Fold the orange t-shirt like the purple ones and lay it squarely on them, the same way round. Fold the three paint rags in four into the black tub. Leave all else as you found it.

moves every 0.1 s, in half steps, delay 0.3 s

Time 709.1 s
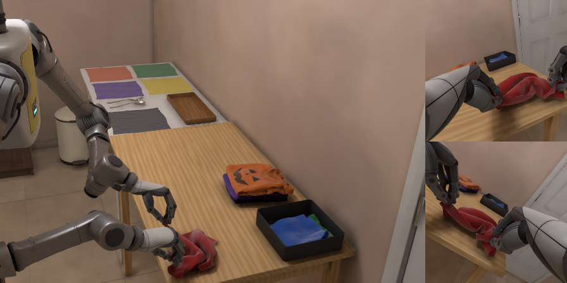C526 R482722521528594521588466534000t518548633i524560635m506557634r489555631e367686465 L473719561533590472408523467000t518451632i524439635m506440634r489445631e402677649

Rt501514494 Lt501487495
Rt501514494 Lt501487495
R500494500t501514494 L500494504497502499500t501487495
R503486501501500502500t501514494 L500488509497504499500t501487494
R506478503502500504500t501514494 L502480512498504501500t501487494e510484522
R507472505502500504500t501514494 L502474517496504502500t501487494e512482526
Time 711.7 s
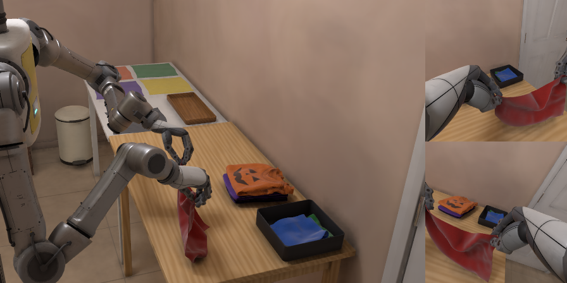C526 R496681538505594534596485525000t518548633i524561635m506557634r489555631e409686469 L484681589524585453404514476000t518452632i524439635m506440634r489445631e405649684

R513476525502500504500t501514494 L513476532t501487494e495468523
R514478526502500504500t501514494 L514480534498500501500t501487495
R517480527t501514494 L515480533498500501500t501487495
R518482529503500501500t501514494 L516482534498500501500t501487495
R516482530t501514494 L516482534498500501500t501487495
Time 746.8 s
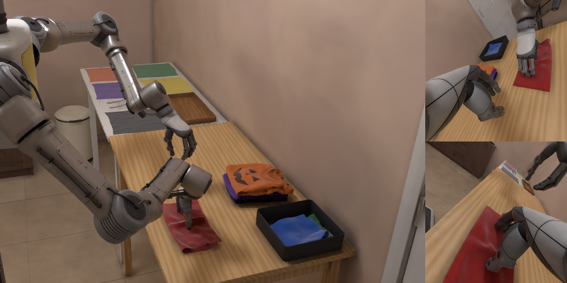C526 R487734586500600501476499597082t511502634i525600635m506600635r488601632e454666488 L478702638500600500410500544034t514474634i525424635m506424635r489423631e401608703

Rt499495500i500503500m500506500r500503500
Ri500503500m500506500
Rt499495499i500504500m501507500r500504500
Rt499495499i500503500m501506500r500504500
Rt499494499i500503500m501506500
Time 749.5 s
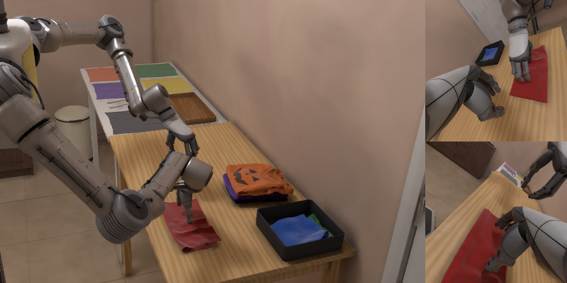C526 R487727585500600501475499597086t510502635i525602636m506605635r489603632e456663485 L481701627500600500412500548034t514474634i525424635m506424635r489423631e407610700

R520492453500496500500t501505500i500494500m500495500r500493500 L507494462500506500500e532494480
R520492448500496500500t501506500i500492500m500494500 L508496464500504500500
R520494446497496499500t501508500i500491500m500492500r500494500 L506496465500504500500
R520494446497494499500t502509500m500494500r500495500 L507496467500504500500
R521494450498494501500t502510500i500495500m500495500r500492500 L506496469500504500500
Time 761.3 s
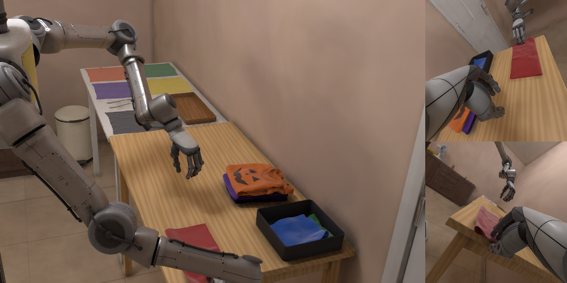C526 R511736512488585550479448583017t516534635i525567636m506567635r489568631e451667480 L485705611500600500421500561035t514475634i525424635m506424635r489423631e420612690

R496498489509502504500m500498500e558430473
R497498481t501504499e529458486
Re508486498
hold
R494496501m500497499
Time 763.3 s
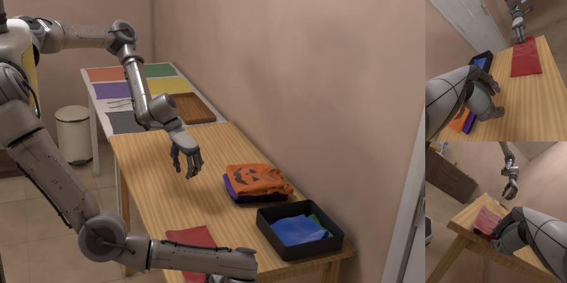C526 R510735512489589544478455586001t518544633i525560635m507561635r489557632e446669474 L485705611500600500421500561035t514475634i525424635m506424635r489423631e420612691

Rt500508497i499494498
Rt500509497
Rt501510497i499493498m499497499
R498496501t501511496
R498492501t501512495i499492497m500496498
R498488501t501514495i499491496m500495498
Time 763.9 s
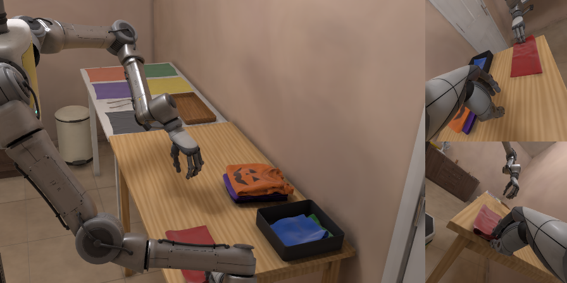C526 R510735512489590543478456587000t518544633i524560635m507561635r489556632e444670474 L485705611500600500421500561035t514475634i525424635m506424635r489423631e420612690

R496486502t501514494i498490496
R496482505t501515494
R495480507497500499500t501515494
R496478509496500497500t501515494
R495476512495498498500t501515494
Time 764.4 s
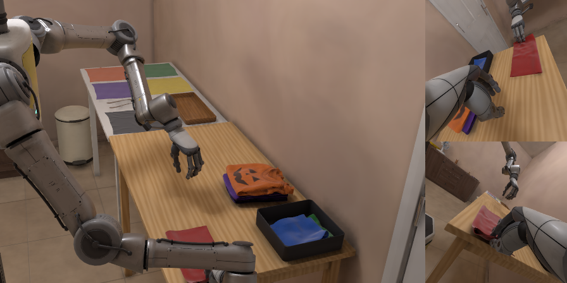C526 R510732512489590543478456587000t518545633i525560635m506559634r489556632e444671473 L485705611500600500421500561035t514475634i525424635m506424635r489423631e420612690

R494474515492498498500t501515494r500499500
R491474516489498497500t501515494
R492472518486496496500t501515494
R492472518486496496500t501515494
R493474517489498497500t501515494
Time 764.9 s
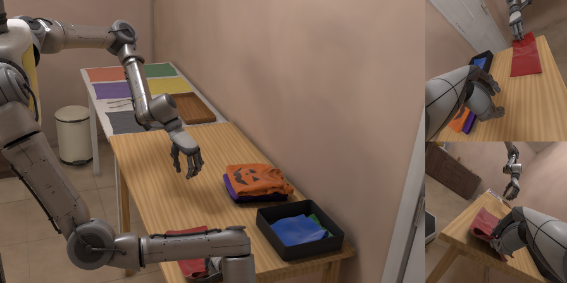C526 R510726515491592537476462589000t518546633i524560635m506559634r489555632e440673472 L485705611500600500421500561035t514475634i525424635m506424635r489423631e420612690

R492478515490498499500t501515494
R494480515492498498500t501515494
R495484512492498498500t501515494
R495490507495498498500t501515494
R497494504t501515494i498489496m500496498
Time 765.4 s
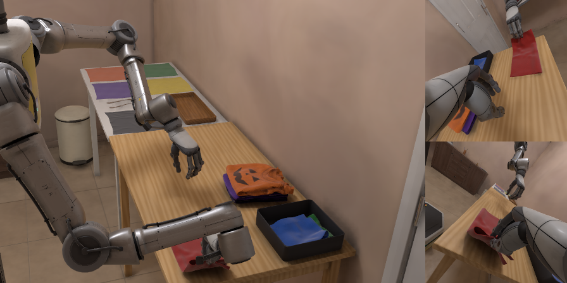C526 R508720519492596526473473592000t518546633i524560635m506559634r489555632e437675471 L485705611500600500421500561035t514475634i525424635m506424635r489423631e420612690

Rt501515494
Rt501515494
R497498499t501515494
Rt501515494
Rt501515494
Rt501515494
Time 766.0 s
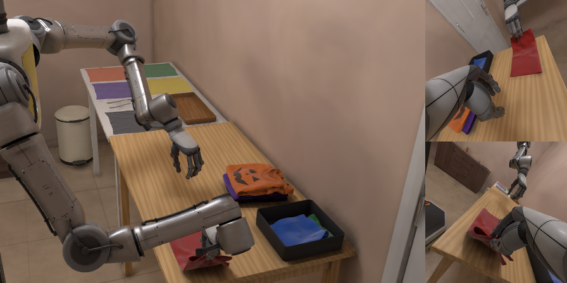C526 R508719520493597523472476593000t518546633i524559635m506559634r489555632e437675471 L485705611500600500421500561035t514475634i525424635m506424635r489423631e420612690

Rt501515494
Rt501515494
Rt501515494
Rt501515494
Rt501515494
Rt501515494
Rt501515494
Rt501515494
Rt501515494
Rt501515494
Rt501515494
Rt501515494
Rt501515494
Rt501515494
Rt501515494
Rt501515494
Rt501515494
Rt501515494
Rt501515494
Rt501515494
Rt501515494
Rt501515494
Rt501515494
Rt501515494
Rt501515494
Rt501515494
R496494502497500499500t501515494
R495488507495498498500t501515494 L496498502
R492482514495498498500t501515494 L497498504
R488476520492498498500t501515494 L497498506500498500500
R487474523491496496500t501515494 L497498506
R486474524489496497500t501515494 L495498507500498500500
R485476526489498497500t501515494 L495500507e502498499
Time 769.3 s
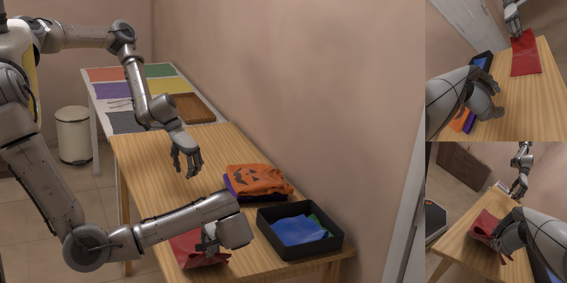C526 R507717522494598520471479593000t518546633i524559635m506559634r489555632e437675471 L485705612500600500421500561035t514475634i525424635m506424635r489423631e420612691

R488478527489498497500t501515494 L495500507500498500500e502498499
R488482527489496497500t501515494 L498498508502496499500e500500500
R488486527489496497500t501515494 L496498509e496502502
R488488527491498496500t501515494 L496498509500496500500e496502502
R487488530491498496500t501515494e511496508 L494498510e495498503
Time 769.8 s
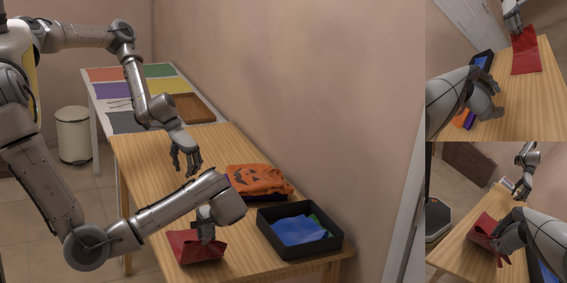C526 R504711528497599510468490594000t518546633i524559635m506559634r489555631e436676473 L484705614500600500420500560035t514475634i525424635m506424635r489423631e419612692

R488490532489498497500t501515494e517488498 L495498512500496500500e496498505
R488490532489498497500t501515494e519486497 L497498511e495500503
R488492532491498496500t501515494 L498498508500498500500e496502502
R488494532491498496500t501515494 L495498507499498498500e496500502
R486498533491498496500t501515494 L495498507499496498500e498500501
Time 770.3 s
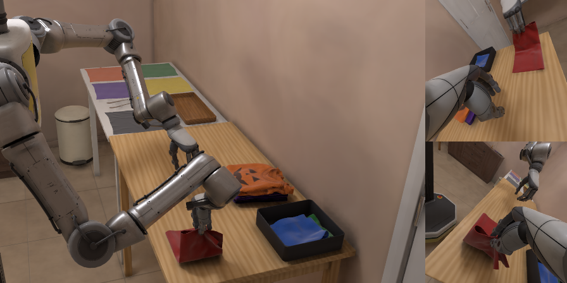C526 R501708536500600499465501594000t518546633i524560635m506559634r489555631e439675474 L483705617500600500418500557035t514475634i525424635m506424635r489423631e417612693

R485500531489498497500t501515494 L496498509500496500500e496502502
R486504533488498495500t501515494 L496498509e496502502
R488506532490496494500t501515494 L497498506500498500500e498500501
R488508532491496496500t501515494 L496500505
R487510530491498496500t501515494 L496498505500498500500
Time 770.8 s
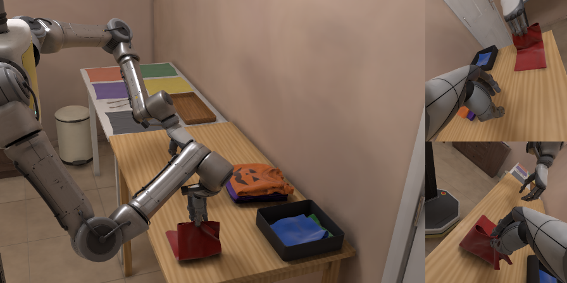C526 R498707544504599489464511593000t518546633i524560635m506559634r489555631e441674478 L483705619500600500416500554035t514475634i525424635m506424635r489423631e415612695

R487512530490498494500t501515494 L497498504
R488514527490498494500t501515494
R489514526489498497500t501515494 L497498499
R490514524491498496500t501515494 L497498499
R489516522490498494500t501515494
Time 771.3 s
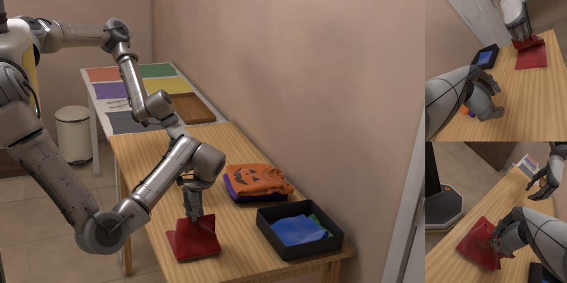C526 R496710553509598480462522590000t518546633i524560635m506559634r489555631e442675485 L483705621500600500415500553035t514475634i525424635m506424635r489423631e413612695

R489518522490498494500t501515494
R491520521491498496500t501515494
R492520518491500496500t501515494
R492520515491500496500t501515494
R492520514493498495500t501515494
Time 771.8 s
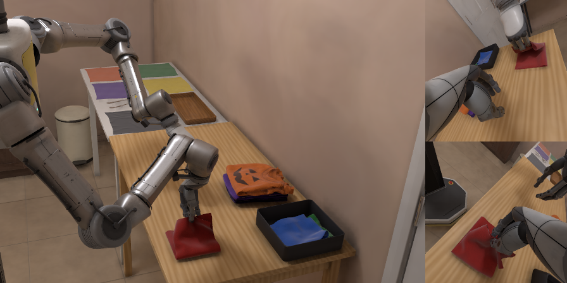C526 R493715559513595470462533586000t518546633i524560635m506559634r489555631e443675491 L482705621500600500415500553035t514475634i525424635m506424635r489423631e413612696

R492520514493498495500t501515494
R492520511493500495500t501515494
R494520510494500497500t501515494
R496520509494500497500t501515494
R496520509494500497500t501515494
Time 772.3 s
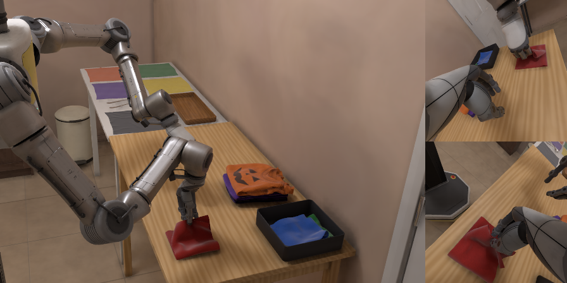C526 R492721563517591462462541583000t518546633i524560635m506559634r489555631e443676496 L482705621500600500415500553035t514475634i525424635m506424635r489423631e413612696

R495520507494500497500t501515494
R496516505494500497500t501515494
R497510504496500497500t501515494
R496506502t501515494
Rt501515494
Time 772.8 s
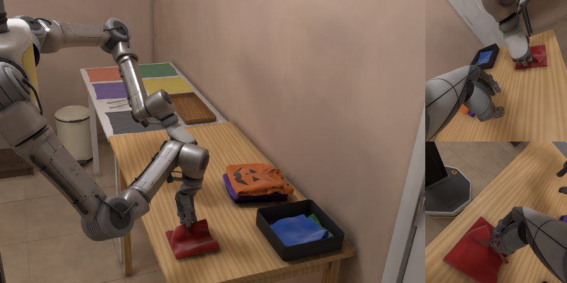C526 R491727566519588456464548580000t518546633i524560635m506559634r489555631e443676500 L482705621500600500415500553035t514475634i525424635m506424635r489423631e413612696

Rt501515494
Rt501515494
Rt501515494
Rt501515494
Rt501515494
R498500496t501515494
Rt501515494
R498498496t501515494
R499498498499500498500t501515494
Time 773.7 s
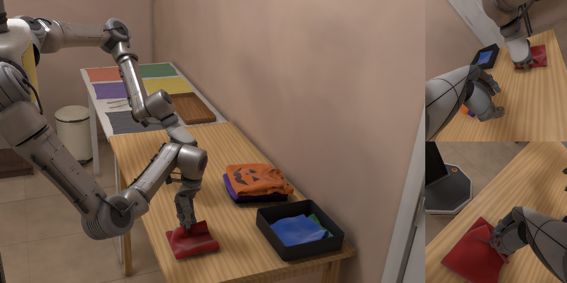C526 R491729567520587454464550579000t518546633i524560635m506559634r489555631e443676501 L482705621500600500415500553035t514475634i525424635m506424635r489423631e413612696

R499498498t501515494
R499498498500500500500t501515494
Rt501515494
R497500499t501515494
R498500501t501515494
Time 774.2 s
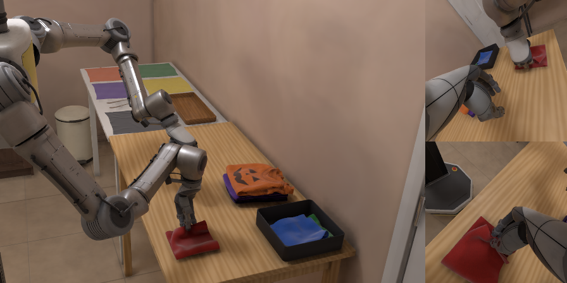C526 R491729567521586454465550579000t518546633i524560635m506559634r489555631e443676501 L482705621500600500415500553035t514475634i525424635m506424635r489423631e413612696

R498502501t501515494
R498502501t501515494
Rt501515494
Rt501515494
Rt501515494
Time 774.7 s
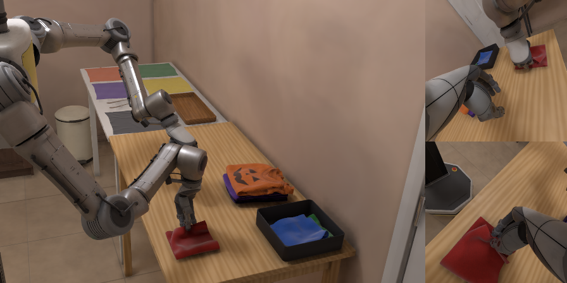C526 R491729567520586454465550579000t518546633i524560635m506559634r489555631e443676501 L482705621500600500415500553035t514475634i525424635m506424635r489423631e413612696

Rt501515494
Rt501515494
Rt501515494
Rt501515494
R497498499503500501500t501514494
R497498499506500503500t500507497i499494498m500499500r500503500
R499498498512500505500t499498500i500499499m500502500r500506500
R499500498520502507500t498490501i501506500m500507501r500509499
R500500500524502510500t499493502i500503500m500504501r500506500
R498500501524502510500t499492501i500506500m500505501r500506500
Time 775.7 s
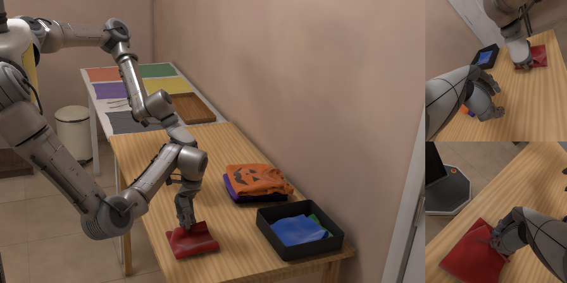C526 R490729567519588457464547580000t518545633i524560635m506559634r489556631e442676501 L482705621500600500415500553035t514475634i525424635m506424635r489423631e413612696

R498500501521502509500i500503500m500502500
R496498502520502507500t499495500i500505500m500505500r500506500
R497498504520502507500t500499500i500501500m500501500r500502500
R496498505520502507500t499496500i500504500m500504500r500504500
R496496505518502508500t500498500i500502500m500502500r500502500
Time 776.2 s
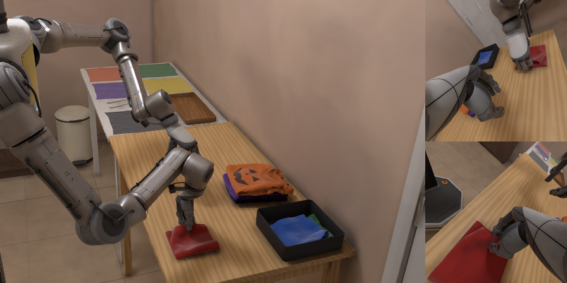C526 R490730569511596475462527589015t516535634i525566635m506566635r489567631e440678497 L482705621500600500415500553035t514475634i525424635m506424635r489423631e413612696

R496496502515500508500t499495500i500505500m500505500r500505500
R498496501515500506500t499493500i500507500m500507500r500507500e494506501
R499490498512502505500
R499482498509502504500t500499500i500501500m500501500r499500500
R501474497508502502500t500499500i500501500m500501500r500501500
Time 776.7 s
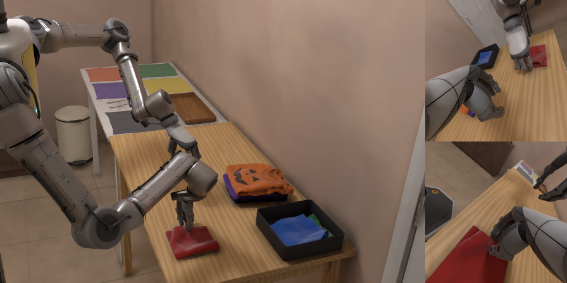C526 R489730571504600491462509592026t515530634i525572635m507572635r489573631e438679494 L482705621500600500415500553035t514475634i525424635m506424635r489423631e413612696

R498470496508502502500t500499500
R500466496505502502500
R500466496505500502500m500501500
R500474496504500503500
R501482493504500503500
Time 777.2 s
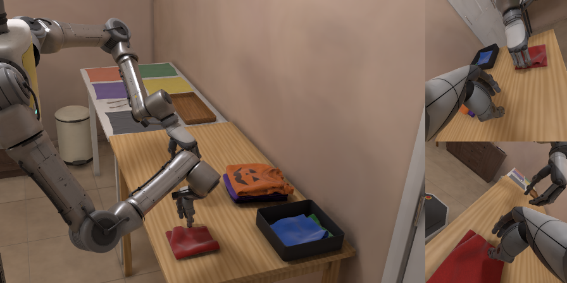C526 R489724571500600500464500593035t514525634i525576635m507576635r489577631e436680493 L482705621500600500415500553035t514475634i525424635m506424635r489423631e413612696

R503490485505500502500
R505494472505500502500
R511496458504500503500
R515496444
R517498436503500501500
